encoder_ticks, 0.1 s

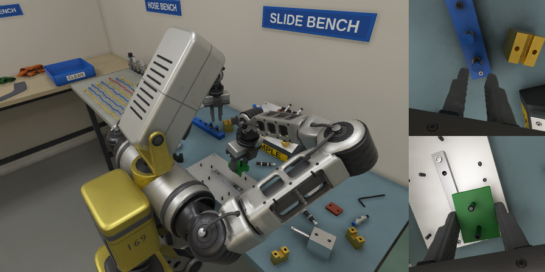R joints 125 23 -110 115 -62 58 -3, 344 6 93, 2 26 -97, 100 -8 0, 44. L joints 101 51 -89 84 -84 100 -85, 495 299 96, 0 0 -100, 88 -48 0, 22. Torso joints 323. Base. Camera -136 -461 659, 49 67 -55, 78 -62 -6
3468,2307,792,3362,1345,2706,2010,44,3194,2628,1031,3008,1092,3184,1084,22,323,0,0,2048

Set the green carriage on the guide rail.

3449,2257,792,3402,1309,2659,2049,33,3195,2628,1032,3009,1092,3184,1085,22,323,0,0,2048
